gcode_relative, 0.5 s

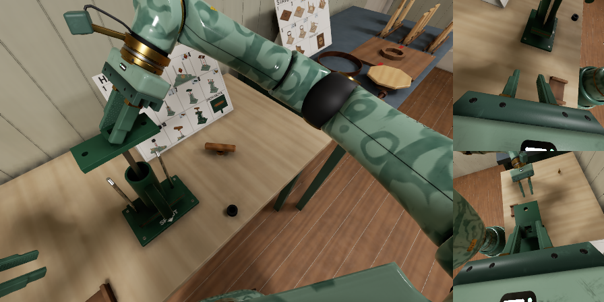R 424 125 335, -35 61 -71, 87 50 1, 30. L 297 354 118, 41 -58 -71, -81 -58 0, 36. Base. Head -12 52. Camera 149 -15 584, 60 -13 -79, -21 -98 0

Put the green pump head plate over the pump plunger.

T1 G91 G1 X-1.4 Y0.0 Z-21.0 A0.0 B0.0 C0.0 S0.0
